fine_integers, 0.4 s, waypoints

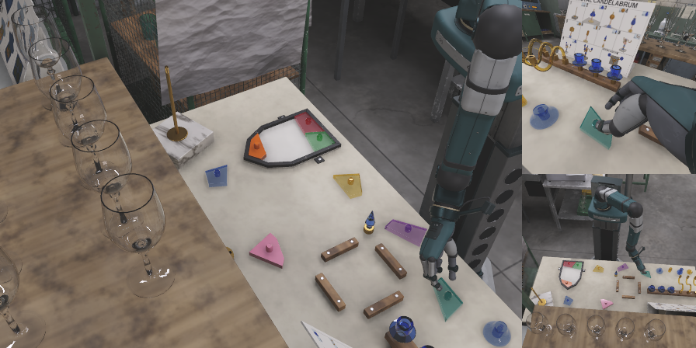R 363 416 66, -13 52 -84, 97 25 0, 16, tips 15 25 124, 15 69 125, 6 44 74. Camera 989 911 1151, -24 -64 -73, -93 37 -1
36270,41615,6610,-16264,-20915,-4766,1618,1495,2514,12426,1542,6878,12520,640,4384,7423

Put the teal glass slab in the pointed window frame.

35753,42887,6258,-15957,-21041,-4777,1643,1515,2520,12427,1537,6784,12516,636,4395,7445
